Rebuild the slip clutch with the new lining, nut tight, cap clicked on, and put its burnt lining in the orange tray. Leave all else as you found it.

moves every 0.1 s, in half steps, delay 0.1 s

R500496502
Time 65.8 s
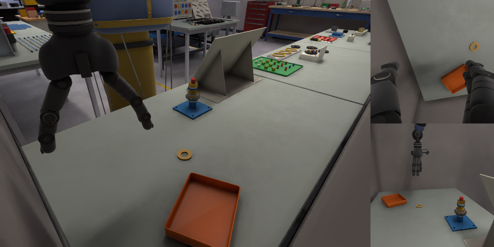C533 R462558330500600500588500548152t500408677i515590678m485590678e489396408

hold
R496498502 B499501501
R492498499 B499501503
R486496496500502500500 B499502504
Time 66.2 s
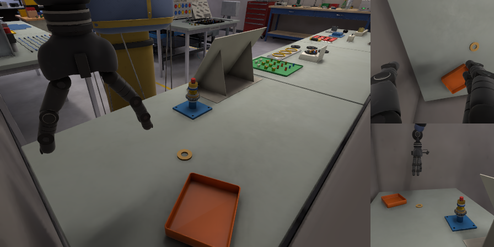C533 R461558330500600500588500548152t500408677i515590678m485590678e489396408

R483496494500504500500 B498502506
R479498494 B497503507
R475498491498504500500 B496504508
R469496488 B496505509
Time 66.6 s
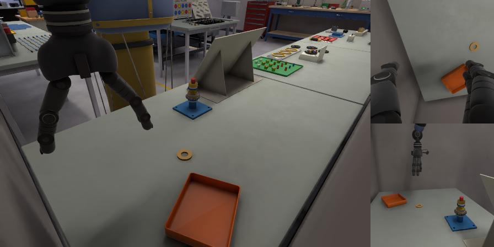C533 R461558330500600500588500548152t500408677i515590678m485590678e490396408

R467496488500504500500 B496505511
R464496484500504500500 B495505513
R458498481500506500500 B494506514
R452496481500506502500 B494506514
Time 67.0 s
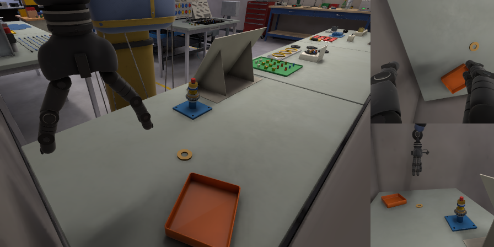C533 R462558330501600500588499548152t500408677i515590678m485590678e491396408

R450496480500506502500 B494507515
R446496478500508500500e466504458 B493507517
R444498478500508500500e461504453 B493508518
R440496477498508500500e463506456 B493508519
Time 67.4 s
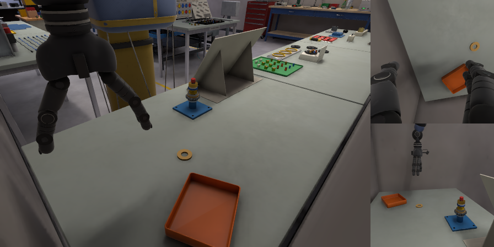C533 R461558330500600500588500548152t500408677i515590678m485590678e492396407

R438498475498508500500e465508456 B492509520
R435496473500508500500e461510451 B491509521
R431496472500508502500e459510449 B491509521
R429496472500508502500 B491510522
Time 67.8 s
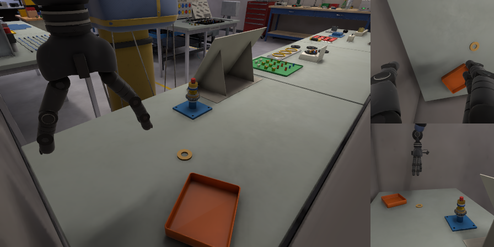C533 R461558330501600500588499548152t500408677i515590678m485590678e493396407

R427496468498510500500 B491510523
R427496468498510500500 B491510524
R425496467500510500500 B490511524
R421498469500510500500 B490511524
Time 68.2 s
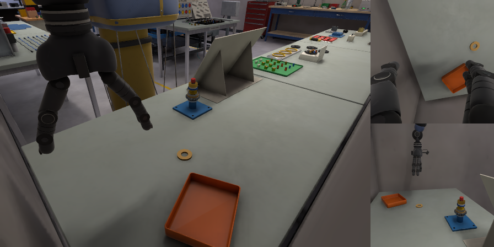C533 R461557330501600500588500548152t500408677i515590678m485590678e495397407

R419496469500510500500 B490511525
R419496467498510502500 B490511526
R419498465498510502500e449512448 B489511526
R419496465500510500500 B489511525
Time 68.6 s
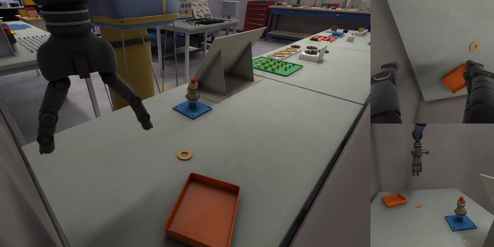C533 R461558330500600500588500548152t500408677i515590678m485590678e497398407

R417494467500510500500 B489511526
R417496467500510500500 B490511526
R419496467498510500500 B490511525
R419498465498510500500 B490511525
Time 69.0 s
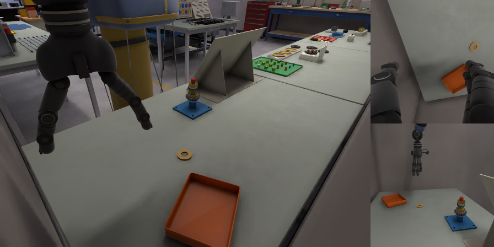C533 R461558330501600500588499548152t500408677i515590678m485590678e497399408

R419496467498510502500 B489511526
R419496469500510502500 B490511525
R421494469500510500500 B490511524
R423496467500510500500 B490511524
